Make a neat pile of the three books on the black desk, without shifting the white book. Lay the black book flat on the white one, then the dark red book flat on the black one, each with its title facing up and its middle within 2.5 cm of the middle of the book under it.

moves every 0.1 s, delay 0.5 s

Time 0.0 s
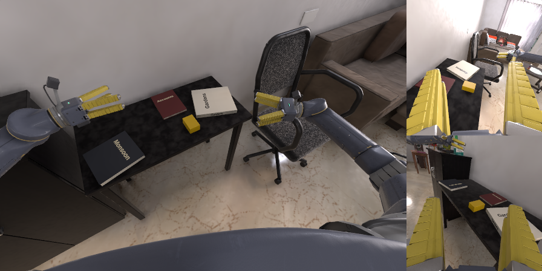C553 R557631383401507512512494599110e634613293 L427595363576507564563469429110e343601249

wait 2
L500498501501499499500
L500496503503499498500
L501493506504498497500e503505502
L500491508506496496500e503505503
L498489510507494495500e505509502
L496489512508493494500e508513502
L494488514508491494500e510515503
L491489516508488494500e511517503
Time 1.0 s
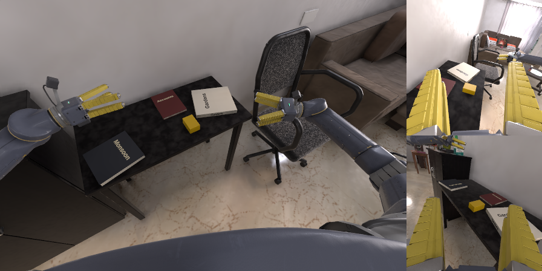C553 R557631383401507512512494599110e634613293 L427594365575503566563470429110e344603249

L488491517508486494500e513518503
L484496519506484494500e514520502
L480502520504482494500e516522502
L478507519502480495500e518523502
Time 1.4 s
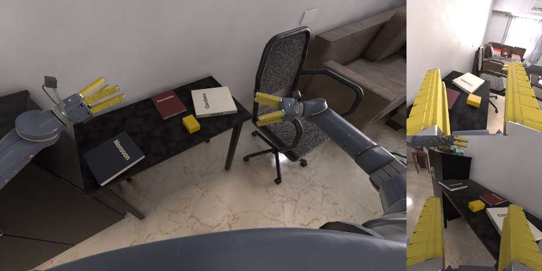C553 R557631383401507512512494599110e634613293 L425589370568489573568473432110e347608251

L475517520498478497500e519524501
L475526518494479499500e521524501
L476533515491480500500e522524501
L480543512487481502500e523523500
